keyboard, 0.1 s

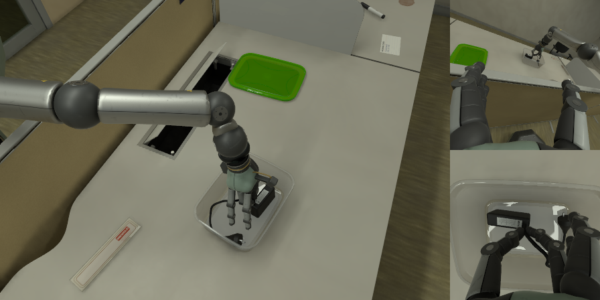R 50 820 421, 24 96 -13, -45 0 -89, 0, tips 0 -9 145, 23 78 145, 0 8 148, -23 82 143. L -362 534 1006, 70 29 -65, -56 -35 -75, 126, tips 0 76 145, 23 -74 147, 0 -74 147, -23 -74 147. Camera 910, -2 81 58, 100 3 0

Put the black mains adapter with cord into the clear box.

R> z14 thumb 0 -10 2 index 0 6 -5 middle 0 13 3 ring 0 5 -4
